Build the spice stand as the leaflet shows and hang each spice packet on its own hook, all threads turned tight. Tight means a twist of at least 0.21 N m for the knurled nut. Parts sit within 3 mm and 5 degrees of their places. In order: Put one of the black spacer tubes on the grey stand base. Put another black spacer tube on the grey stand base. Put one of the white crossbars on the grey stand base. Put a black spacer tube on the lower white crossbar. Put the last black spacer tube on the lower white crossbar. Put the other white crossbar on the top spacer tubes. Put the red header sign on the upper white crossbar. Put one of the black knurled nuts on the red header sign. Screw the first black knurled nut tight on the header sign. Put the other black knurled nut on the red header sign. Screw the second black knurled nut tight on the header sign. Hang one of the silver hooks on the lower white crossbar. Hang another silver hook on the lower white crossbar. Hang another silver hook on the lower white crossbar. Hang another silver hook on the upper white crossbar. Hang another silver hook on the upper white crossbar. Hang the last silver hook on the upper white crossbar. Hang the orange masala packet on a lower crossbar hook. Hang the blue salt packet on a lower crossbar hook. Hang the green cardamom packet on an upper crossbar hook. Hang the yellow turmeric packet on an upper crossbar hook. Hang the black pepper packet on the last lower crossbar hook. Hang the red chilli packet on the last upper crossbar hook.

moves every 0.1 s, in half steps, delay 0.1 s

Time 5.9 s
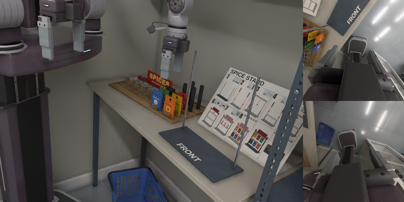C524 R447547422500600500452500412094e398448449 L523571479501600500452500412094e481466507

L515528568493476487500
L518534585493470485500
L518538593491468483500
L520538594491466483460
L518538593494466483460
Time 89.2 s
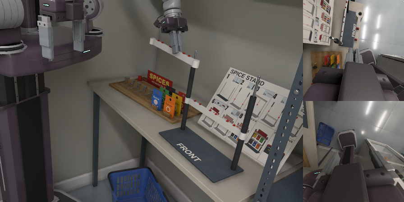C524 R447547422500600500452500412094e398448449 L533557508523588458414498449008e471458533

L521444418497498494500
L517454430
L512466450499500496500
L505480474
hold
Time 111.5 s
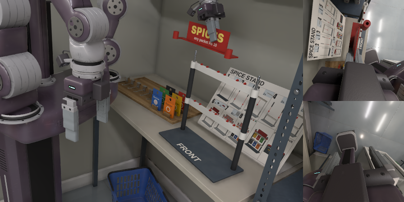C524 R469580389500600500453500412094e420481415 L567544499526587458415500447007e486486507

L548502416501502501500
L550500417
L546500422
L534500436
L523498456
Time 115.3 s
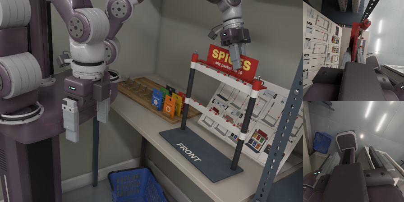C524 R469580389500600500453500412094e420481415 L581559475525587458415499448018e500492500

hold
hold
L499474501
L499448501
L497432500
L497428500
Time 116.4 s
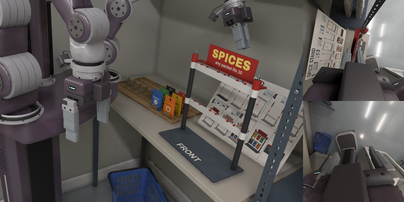C524 R469580389500600500453500412094e421481415 L582541483537584459421505439018e491487503

L496508585495472473500
L493516588498472473500
L490522588500472475523
L486530589503470477500
L480540589504468479500
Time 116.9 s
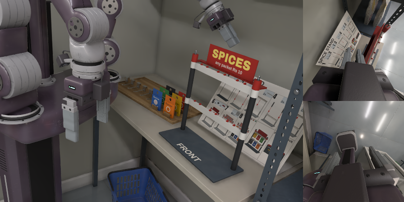C524 R469580389500600500453500412094e421481415 L581545507565570469442519421041e479485506

L473550588507468482500
L467558588505466486500e485506504
L463566584504468490500e497506509
L461572577504468496500e509508514
L460578573503468500500e514512517
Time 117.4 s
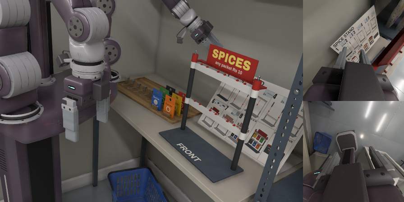C524 R469580389500600500453500412094e421481415 L572561530579561493470529409041e477487508

L460580567503468503500e522514521
L463582561504466504500e527518521
L465578556504466507500e531520522
Re500500500 L470574551506468508500e531526519
L475566546506470508500
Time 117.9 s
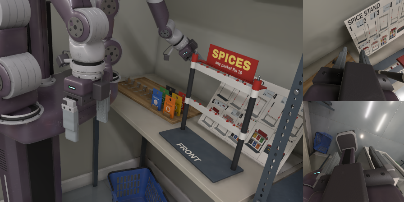C524 R469580389500600500453500412094e420481415 L563582547575564518497530405041e484493514

L478562543506472511500
L479560541506472511500
L481562546502474513500
L484562551495476517500
L487558548488482524500
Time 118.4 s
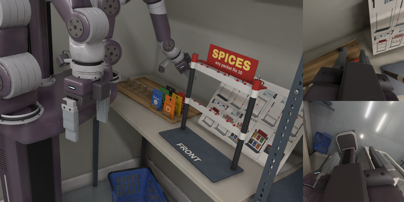C524 R469580389500600500453500412094e420481415 L557600559561570536517532407041e492501520

L489550543482486527500
L489544540481488529500
L489542540481490529500
L488542541478490529500
L485542544478490529500
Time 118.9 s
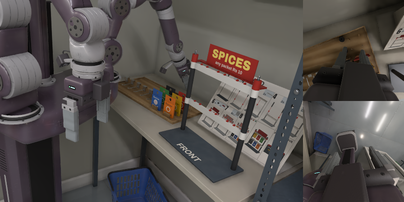C524 R469580389500600500453500412094e420481415 L555613571537589528521521405041e501508531

L482544544478490529500
L482546541476492527500
L479550538476494527500
L475550534478494526500
L478540526482494521500
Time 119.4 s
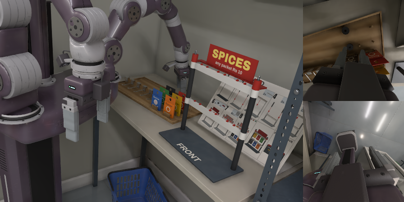C524 R469580389500600500453500412094e420481415 L550626582510599508525505403041e509523545

L482528516487496516500
L490514507
L496502501
hold
L499498499500500500500
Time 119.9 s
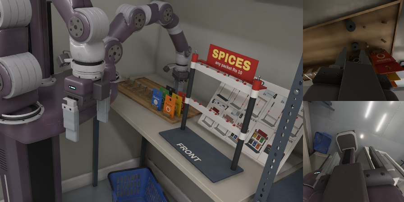C524 R469580389500600500453500412094e420481415 L547632586500600500527500404041e510529549

L499498499
hold
R499492499e500492500 L499490499e501492501
R497480497e500480500 L499478499e501480501
R497466497e500466500 L499464499e501468501
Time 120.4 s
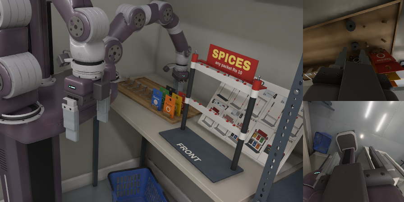C524 R469579389500600500453500412094e420479415 L547631586500600500527500404041e510526549

R499456499e499460501 L499454499e500458500
R499450499e496458501 L499446499e499454499
R499450499e496458501 L499448499e499456499
R499456499e500458500 L499454499e500460500
R499460499e501458499 L499458499e501460501
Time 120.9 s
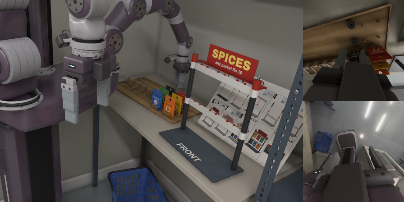C524 R469567389500600500453500412094e419468416 L547618586500600500527500404041e510514549

R499460499e501458499 L499460499e501460501
R499458499e500458500 L499456499e501460501
R499458499e500458500 L499456499e500460500
R497458497e500460500 L499456499e501460501
R497458497e500460500 L499458499e501462501
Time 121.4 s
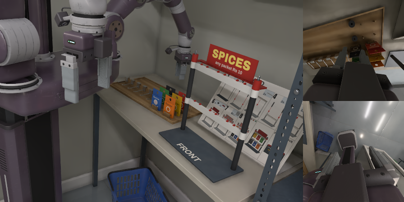C524 R469554389500600500453500412094e420457416 L547606586500600500527500404041e510503549

R499458499e500458500 L499456499e500460500
R499464499e504458499 L499460499e501462501
R499472499e508460494 L499470499e504470504
R499486499e506476497 L499486499
hold
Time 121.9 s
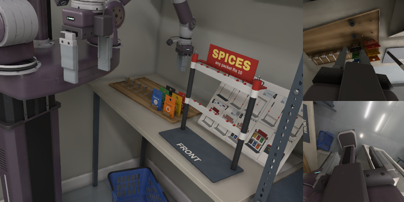C524 R469546389500600500453500412094e421447415 L547598586500600500527500404041e511494549

hold
hold
hold
L499520499
L499546499
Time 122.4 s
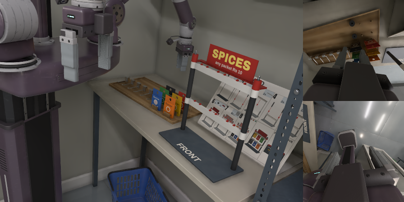C524 R469546389500600500453500412094e421447415 L547598586500600500527500404041e511496549

L499572499
L497586500
L497576497
L497554497
L497526497
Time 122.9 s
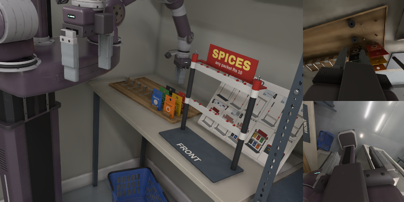C524 R469546389500600500453500412094e421447415 L547618586500600500527500404041e514510553

hold
hold
L499498499
hold
hold
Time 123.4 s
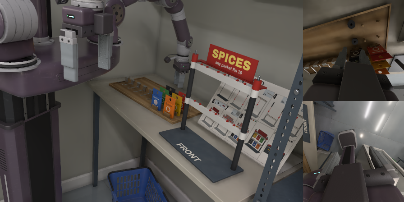C524 R469546389500600500453500412094e421447415 L547620586500600500527500404041e514511553

hold
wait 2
L500518494
L503542491
L503560491
L503566494503500500500
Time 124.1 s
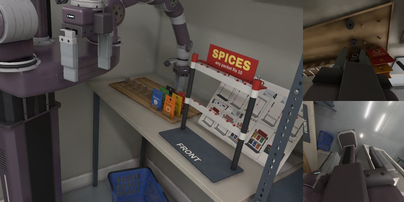C524 R469546389500600500453500412094e421447415 L548628585500600500527500404041e516518553

L501564496
L500558497
L499550499
L499540499
L499522499
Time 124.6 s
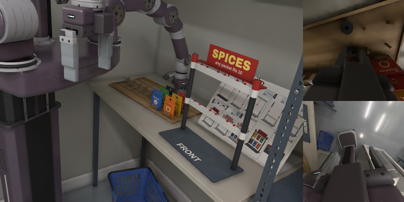C524 R469546389500600500453500412094e421447415 L548644584500600501527501404041e517533553

L499506499
hold
L497496500500500500460
hold
L499498499
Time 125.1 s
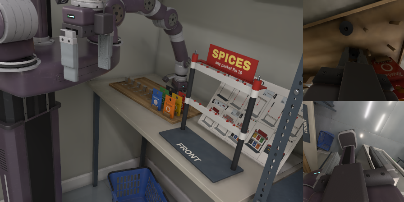C524 R469546389500600500453500412094e421447415 L548645584500600501527501404029e517534553

hold
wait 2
L499476499
L499452499
L501430496500498500500
L501416490500496500500
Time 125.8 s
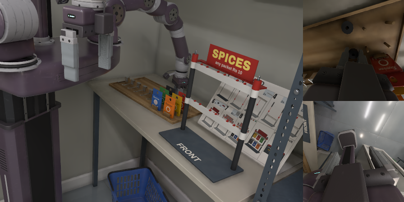C524 R469546389500600500453500412094e421447415 L548636584500600501528501404029e517525553

L501406479500496500500
L500402466500494500500
L494404455499494501500
L489408445499494501500
L485412438499494501500
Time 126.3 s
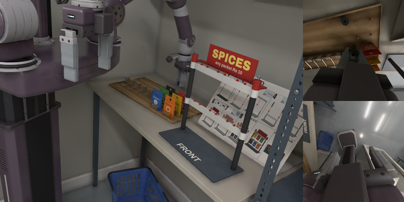C524 R469546389500600500453500412094e421447415 L548611575501600502532502405029e515500545

L482416432499494501500
L479420430499494501500
L478424428499494501500
L476424427499494501500
L475424428499494501500
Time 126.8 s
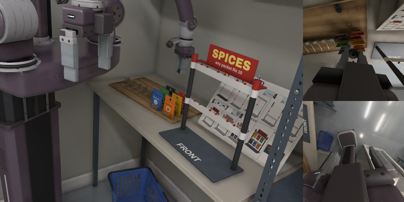C524 R469546389500600500453500412094e421447415 L543590556501600503538503407029e507478531

L475424428499492501500
L476422427497492503500
L479420427497492503500
L481422428496492501500
L486424425496494501500
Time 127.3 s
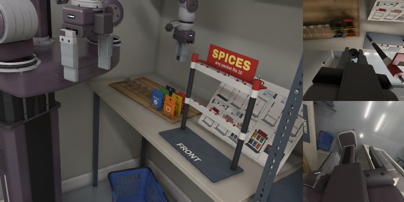C524 R469546389500600500453500412094e421447415 L537570537500600502544502410029e494462516

L495426422497494503500
L505434421497494503500
L517442416496494501500
L533454418497494500500
L543468424497494500500
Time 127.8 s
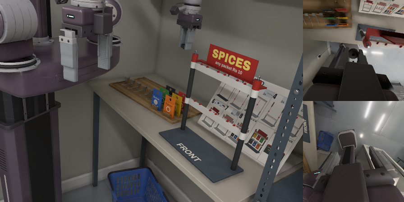C524 R469546389500600500453500412094e421447415 L540554516499600502549502413029e486456505

L543484441497494500500
L536494457497494500500
L522498477
hold
L499498499
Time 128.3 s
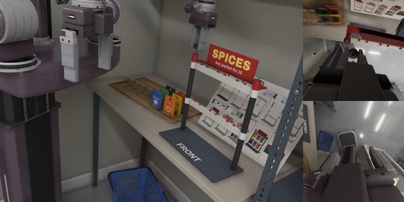C524 R470546389500600500453500412094e421447415 L548552506499600500552501415029e491457502

hold
hold
hold
L499500521499500499500
L502502541
L502508541
